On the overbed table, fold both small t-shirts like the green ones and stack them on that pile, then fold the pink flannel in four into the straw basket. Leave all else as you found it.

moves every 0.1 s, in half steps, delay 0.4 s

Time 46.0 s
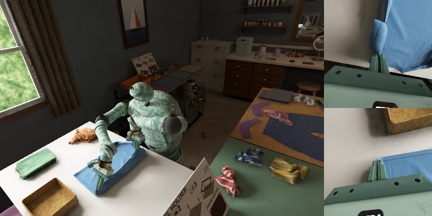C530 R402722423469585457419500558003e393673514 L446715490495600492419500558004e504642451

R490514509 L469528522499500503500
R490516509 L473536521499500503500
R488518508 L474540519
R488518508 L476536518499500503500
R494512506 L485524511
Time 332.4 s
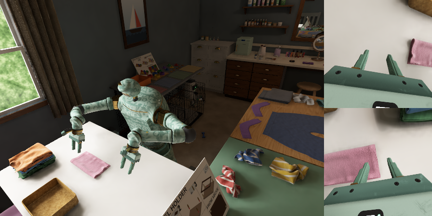C530 R342720499480594472418500557051e325685579 L439712443464589472419486557051e530671467

R501516497497500497500
R504528494496500495500e501526502
R504536492496500495500
R504536492496500495500
R501532496
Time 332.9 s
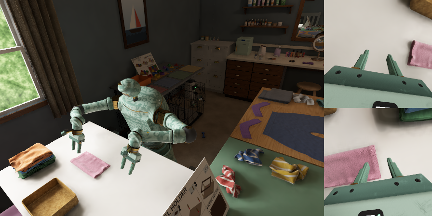C530 R342721499481594471418501558051e325686579 L439712443465589471419486557051e530671467

R500526500
R501522502
R503522501500500500493
R504514499499500498500
R506508498499500498492
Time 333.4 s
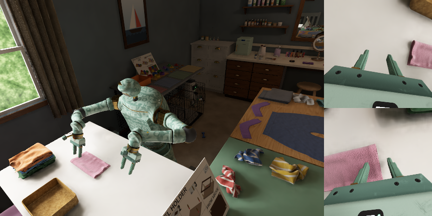C530 R342730497484594469419505558051e325693580 L439712443465589471419486557051e530670467

R507508496499500498493
R507506496500500500491
R507508496500500500500
R507508496500500500492
R509508495
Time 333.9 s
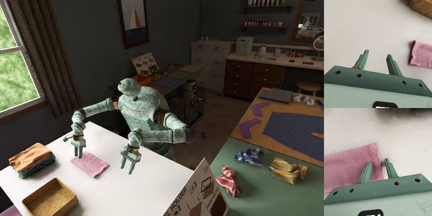C530 R343732497485594468419506558037e325694580 L439712443465589471419486557051e530670467

R508508498499500498492
R510508497
R507508496502500499495
R509508495502500499500
R507510496499500498496
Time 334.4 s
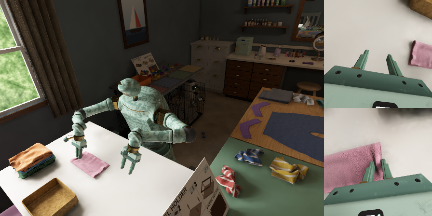C530 R345732496485593467419507558013e326694579 L439712443465589471419486557051e530670467

R510510497
R508510498
hold
R504508499502500499497
hold
